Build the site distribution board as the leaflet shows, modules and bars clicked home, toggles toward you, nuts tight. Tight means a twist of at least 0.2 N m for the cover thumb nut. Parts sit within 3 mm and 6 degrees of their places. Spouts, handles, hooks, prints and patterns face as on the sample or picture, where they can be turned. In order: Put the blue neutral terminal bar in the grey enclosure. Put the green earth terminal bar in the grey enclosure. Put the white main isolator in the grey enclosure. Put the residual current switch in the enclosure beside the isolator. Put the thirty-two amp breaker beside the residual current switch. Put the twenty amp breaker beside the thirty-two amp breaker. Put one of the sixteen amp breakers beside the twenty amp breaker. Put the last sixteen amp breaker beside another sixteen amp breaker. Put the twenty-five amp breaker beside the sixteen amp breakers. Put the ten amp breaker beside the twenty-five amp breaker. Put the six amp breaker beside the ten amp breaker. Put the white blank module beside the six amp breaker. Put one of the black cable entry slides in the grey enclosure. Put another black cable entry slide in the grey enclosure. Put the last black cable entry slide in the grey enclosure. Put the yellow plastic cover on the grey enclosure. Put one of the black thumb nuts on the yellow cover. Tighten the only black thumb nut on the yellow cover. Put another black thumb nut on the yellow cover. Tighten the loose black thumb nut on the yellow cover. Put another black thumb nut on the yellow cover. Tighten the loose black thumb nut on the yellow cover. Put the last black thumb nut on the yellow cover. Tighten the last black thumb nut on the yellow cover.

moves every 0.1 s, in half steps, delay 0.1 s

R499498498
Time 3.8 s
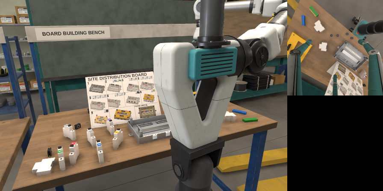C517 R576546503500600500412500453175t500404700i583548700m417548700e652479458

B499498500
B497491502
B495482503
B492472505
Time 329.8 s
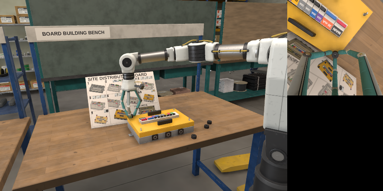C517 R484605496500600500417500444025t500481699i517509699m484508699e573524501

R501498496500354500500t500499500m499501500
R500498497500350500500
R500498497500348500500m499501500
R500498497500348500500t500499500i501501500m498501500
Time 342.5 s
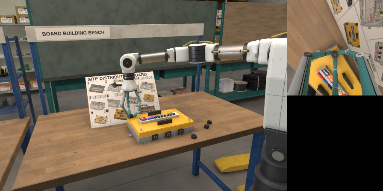C517 R484606496500600500579500562020t500484699i514508699m487509699e573525501

R500496497500648500500t500511496m512490495
R500496497500650500500
R501496498500650500500
R501496498500650500500
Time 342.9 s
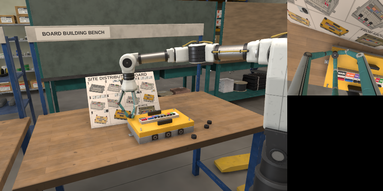C517 R484606496500600500599500487019t500484699i514508699m486509699e573525501

R501496498500650500500
R501496498500650500500
R501496498501650498500
R501496498501648498500
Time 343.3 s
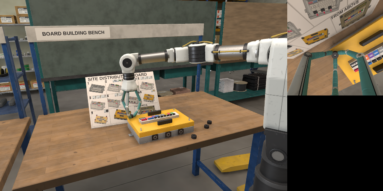C517 R484606496500600500559500419020t500484699i514509699m486509699e573525501

R500496497501648498500t500512496i484489494m515487493
R501496498502648501500t500514495i482488492m517486492
R501496498502650501500t500516495i480487491m519485491
R501496498500650500500e497494498
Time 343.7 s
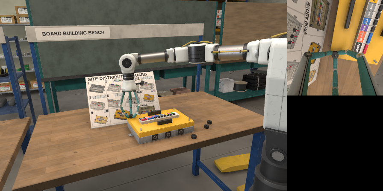C517 R484606496500600500484500401019t500484699i514508699m486509699e573525501

R501494498500646500500
R501494498500630500500
R501494498500612500500
R502494497500598500500t500513496i483489493m515487493
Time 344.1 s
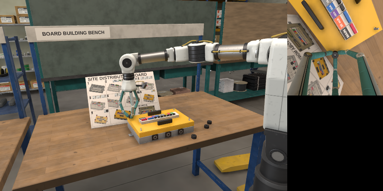C517 R484606496500600500422500437019t500484699i514508699m487508699e573524501

R502494497500586500500t500515495i481487492m517485492
R502496497500562500500i480487492
hold
hold
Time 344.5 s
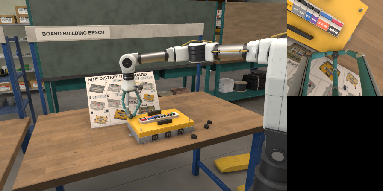C517 R484606496500600499404500471019t500484699i514508699m486508699e573524501

hold
hold
hold
R502496497501496498500t500512496i485490494m514488494
R502496497501488498500t500504499i495497498m505496498
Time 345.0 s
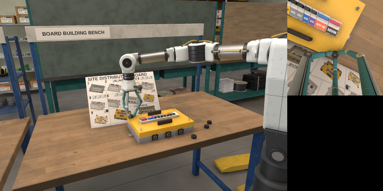C517 R484606496500600499404500472019t500484699i514508699m486508699e573524501

R502496497500468500500t500499500i501500500m499500500
R501496498500446500500t500499500i501500500m499501500
R501496498500414500500t500498500i502500500m499501500
R501498498500384500500t500498500i502500500m499501500
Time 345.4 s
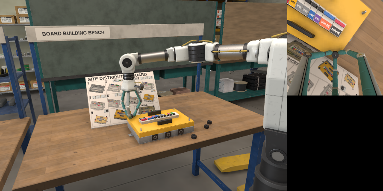C517 R484606496500600499413500450024t500482699i516510700m484509699e573524501

R501498496500364500500t500497500i502500500m497501500
R501498496500354500500i503501500m497501500
R501498496502350501500t500498500
R501498496502348501500m499501500
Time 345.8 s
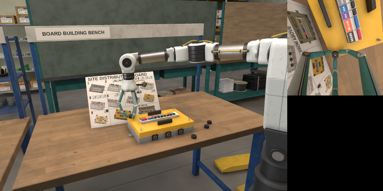C517 R484606496500600500471500404030t500479699i519511700m481511699e573524501

R500498497502348501500
R500498497500348500500t500499501
R500498497500348500500
R501498496500348500500
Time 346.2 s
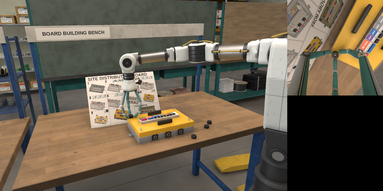C517 R484606496500600500550500413032t500477700i520511700m481511700e573525501

R502496497500348500500
R502496497500348500500
R501496498500348500500
R500498497500350500500
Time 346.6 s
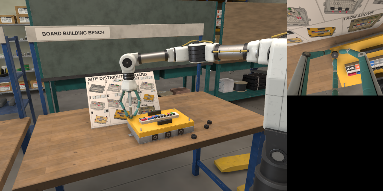C517 R484606496500600500597500477032t500477700i520511700m481511700e573525501

R500498497500350500500
R501498496500348500500
R501498496500348500500
R501498496500348500500
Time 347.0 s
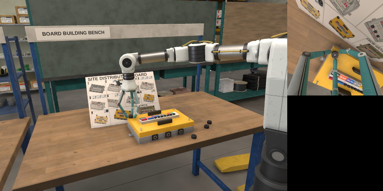C517 R484606496500600500584500555032t500477700i520511700m481511700e573525501

R501498498500348500500
R501498498499348502500
R501498498499348502500
R501498498500348500500
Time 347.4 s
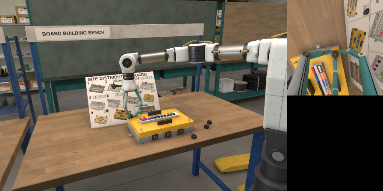C517 R484606496500600500517500599032t500477700i520511700m481511700e573525501

R500498497500348500500
R501498496500352500500
R501498496500368500500
R502498497500386500500
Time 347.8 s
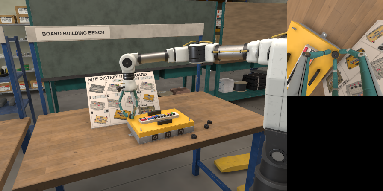C517 R484606496500600499442500581032t500477700i520511700m481511700e573525501

R501498498500402500500
R500498497500414500500
R500498497500438500500
hold
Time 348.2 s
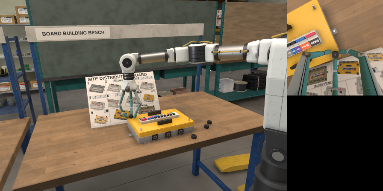C517 R484606496500600499411500545032t500477700i520511700m481511700e573526501

hold
hold
hold
hold
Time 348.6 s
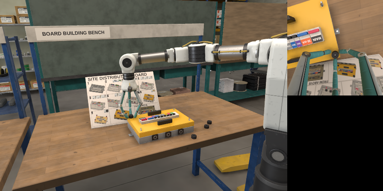C517 R484606496500600499408500539032t500477700i520511700m481511700e573526501

R502496497500504500500t500504500i497498500m502498500
R502496497500508500500t500506500i495497500m504497500
R501496498500514500500t500506500i495497500m504497500
R500498497502522501500t500506500i495497500m504498500
R500498497502542501500t500502499i498499499m501500499
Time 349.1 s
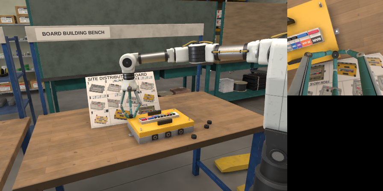C517 R484606496500600499410500544023t500483700i516509700m484509700e573525501

R500498497502566501500t500510496i486493495m512493496
R501498498500596500500t500519492i476488489m522486490
R501498498500622500500i476488490
R501496498500638500500
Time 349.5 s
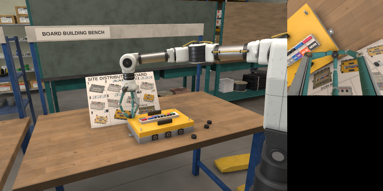C517 R484606496500600500438500578019t500485699i514508699m487509699e573526501

R501496498500648500500i478488491
R501496498500650500500m519486492
R501496498500652500500
R501496498500652500500t500520493i475487489m522484490
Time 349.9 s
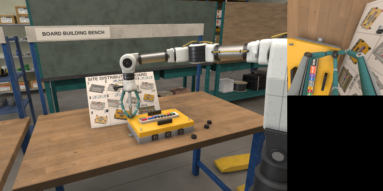C517 R484606496500600500512500599019t500485699i514508699m487509699e573526501

R501496498500652500500t500523491i472485487m525482488
R501496498500652500500t500525490i469483485m528480486
R501496498500652500500
R502496497501654498500i470483486
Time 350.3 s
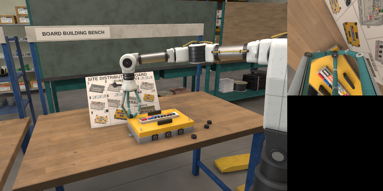C517 R484606496500600500581501559018t500485699i514508699m486508699e573526502

R502496497501654498500m528480486
R502496497501652498500
R502496497502652501500
R502496497502652501500
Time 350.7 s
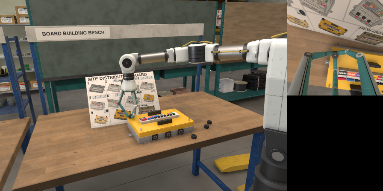C517 R484606496500600500598500481018t500485699i513508699m486508699e573525501

R501496498500652500500
R501496498500652500500t500522492i474484488m525481488
R500496497500652500500t500524491i471482486m528479486
R501496496500652500500
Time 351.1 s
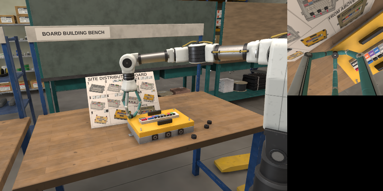C517 R484606496500600500553500415018t500485699i513508699m486508699e573525501

R501496498500650500500t500518494i480486491m520484491
R501496498500634500500t500517494m519484491
R501496498500614500500i480487491
R501496498500600500500t500519493i478486490m520483490e494494495
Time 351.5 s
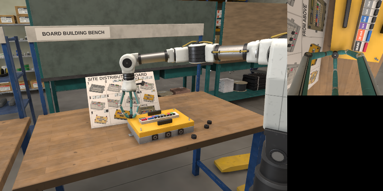C517 R484606496500600500482500402019t500485699i514508699m486509699e573526501

R501496498500592500500t500521492i475485488m523481488
R502496497501590498500t500524491i471483486m525478486
R502496497501588498500i469483486m526476486
R502494497500588500500i469484486m525476486
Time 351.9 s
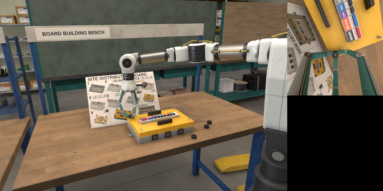C517 R484606496500600500438500422019t500485699i515506699m488510699e573524501

R502494497500588500500i468485485m524475486
R504496495500588500500
R503496492500582500500i465488485m523478487
R503496492500562500500i463490485m522478487
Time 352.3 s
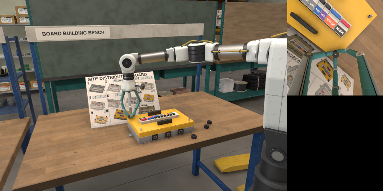C517 R484606497500600500409500458018t500486699i518503699m489508698e573524501

hold
Ri462492485m520476488
hold
Ri460493484
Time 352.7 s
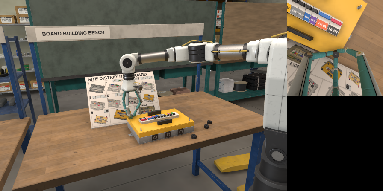C517 R484606497500600500404500472018t500486698i519503700m490508698e573524501

hold
R501498496t501523491i460495484m519475487
hold
Rt501523491i459496484m519474487
hold
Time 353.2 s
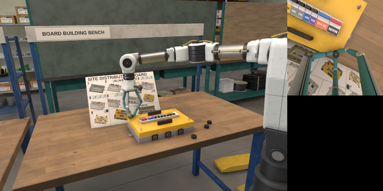C517 R484606497500600500404500472018t500487698i519504700m489507698e573524501

R500498497
Rt501522492i458496484m520476488
hold
Rt501522492i457497483
Rt501521492i459495484m521480489
Rt501510497i482495495m509489496
Rt500499500i500500501m500499500
R501498496i500501500m499500500
